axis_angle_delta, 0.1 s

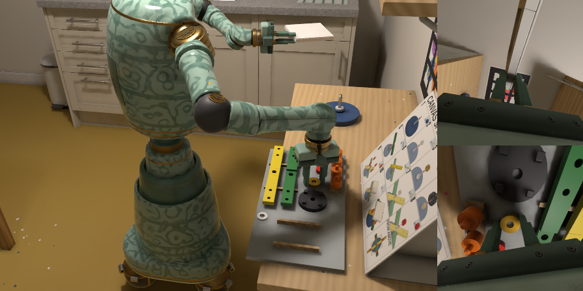R 311 -560 25, 0 0 -100, -98 17 0, 35. L 539 73 175, 94 -35 -3, 3 0 100, 15. Base. Camera -225 -1453 870, 23 79 -57, 95 -31 -5

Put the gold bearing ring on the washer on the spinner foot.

right position: 0.0 0.1 1.4; gripper: 2.4
left position: 0.0 0.0 0.0; rotation: 0.26 -0.96 -0.01 0.1; gripper: 0.7
base: 0.0 0.0 0.0
